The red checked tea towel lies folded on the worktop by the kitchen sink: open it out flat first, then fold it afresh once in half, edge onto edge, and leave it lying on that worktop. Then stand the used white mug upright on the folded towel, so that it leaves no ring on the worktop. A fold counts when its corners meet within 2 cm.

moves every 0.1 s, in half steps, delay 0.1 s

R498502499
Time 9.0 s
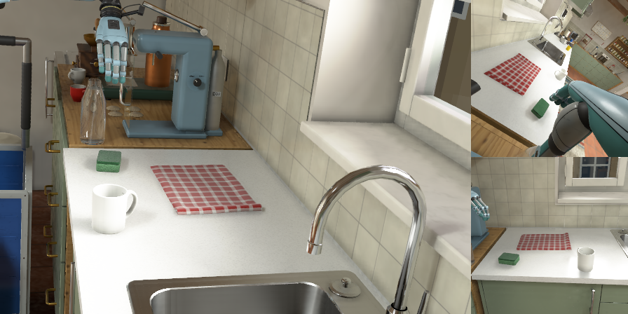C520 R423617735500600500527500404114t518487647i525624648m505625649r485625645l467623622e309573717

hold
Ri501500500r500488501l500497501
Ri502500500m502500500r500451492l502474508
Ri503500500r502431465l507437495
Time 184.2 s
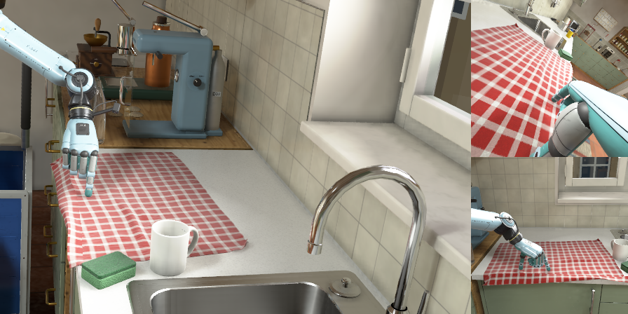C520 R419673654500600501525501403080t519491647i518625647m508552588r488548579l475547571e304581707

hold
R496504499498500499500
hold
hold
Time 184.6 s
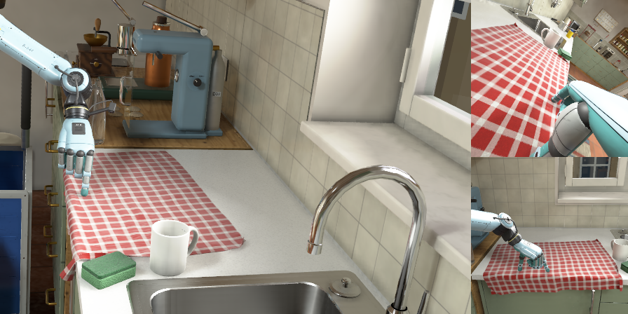C520 R417673654500600500525500403079t518491647i518623648m508552588r488548579l475547571e302581708

Rt499501500
hold
hold
hold
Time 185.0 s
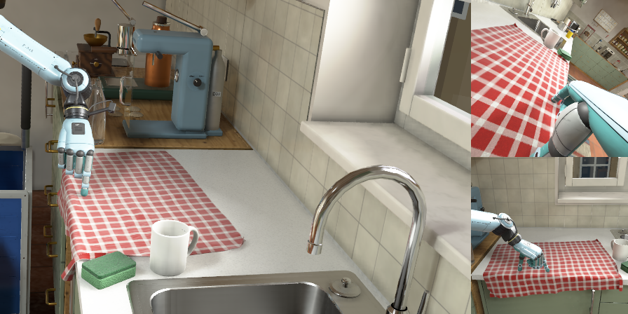C520 R417673654500600500525500403079t518491647i518623648m508552588r488548579l475547571e302581708

hold
hold
hold
Ri499501499
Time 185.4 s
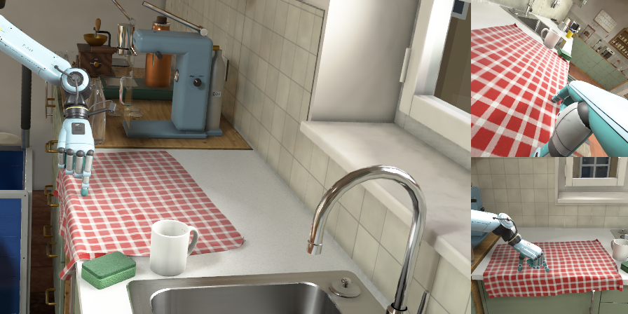C520 R417673654500600500525500403079t518491647i518623648m508552588r488548579l475547571e302581708

hold
Ri500502499
hold
Ri500504499
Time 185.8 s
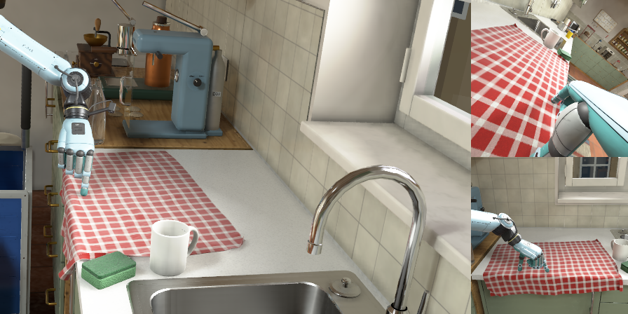C520 R417673654500600500525500403079t518491647i518622648m508552588r488548579l475547571e302581708

Ri500505498
hold
hold
hold
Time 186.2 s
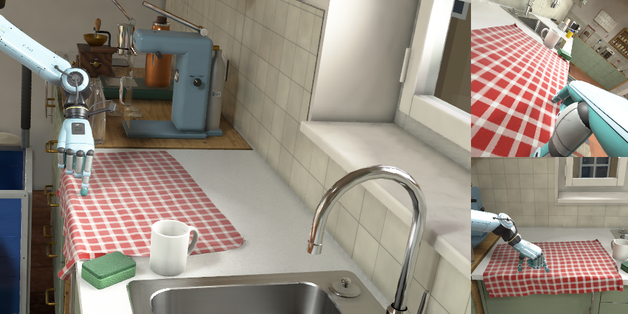C520 R417673654500600500525500403079t518491647i518623648m508552588r488548579l475547571e302581708

Ri501505498
hold
hold
hold
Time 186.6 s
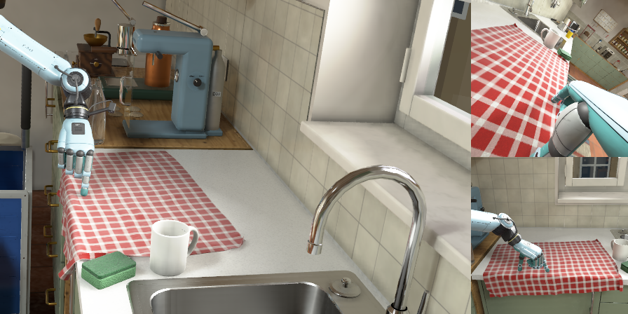C520 R417673654500600500525500403079t518491647i518623648m508552588r488548579l475547571e302581708

Ri500506498
hold
hold
Ri500499500
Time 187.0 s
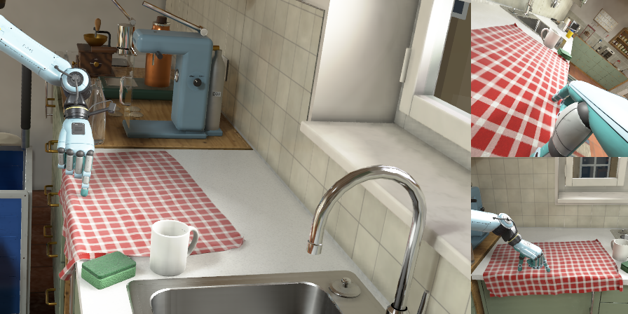C520 R417673654500600500525500403082t518491647i518628646m508552588r488548579l475547571e302581708

Ri500496501
Rt500501500i500497501
hold
Ri500499501
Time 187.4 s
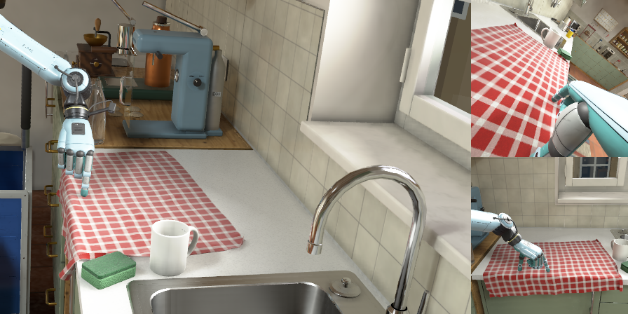C520 R417673654500600500525500403080t518491647i518625647m508552588r488548579l475547571e302581708

hold
Ri500498501
hold
hold
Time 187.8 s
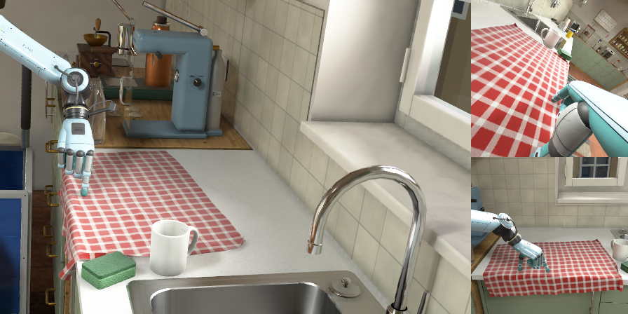C520 R417673654500600500525500403080t519491647i518624648m508552588r488548579l475547571e302581708

hold
hold
hold
hold
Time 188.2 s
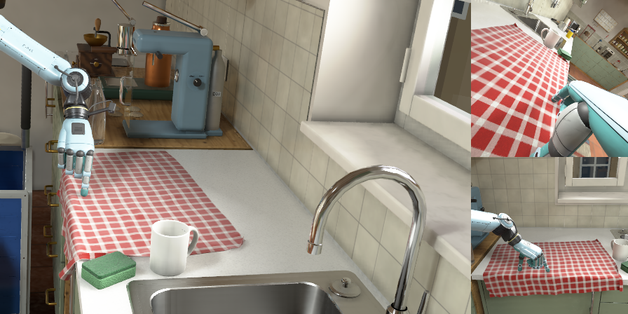C520 R417673654500600500525500403080t519491647i518624648m508552588r488548579l475547571e302581708

R517504506
R535504510500502500500
R550504516
R550504514500504500500
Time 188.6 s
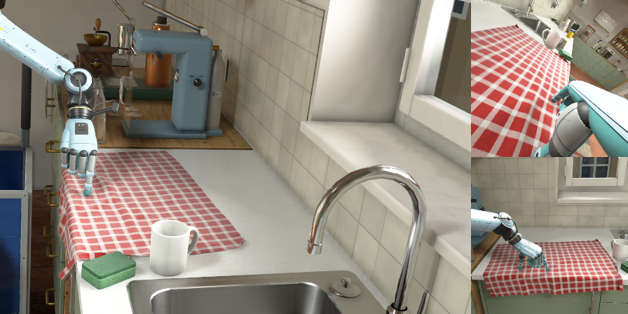C520 R421673655500600500525500403079t517491647i518624648m508552588r488548579l475547571e305581707

R536504511
hold
R508504503t502500500
hold
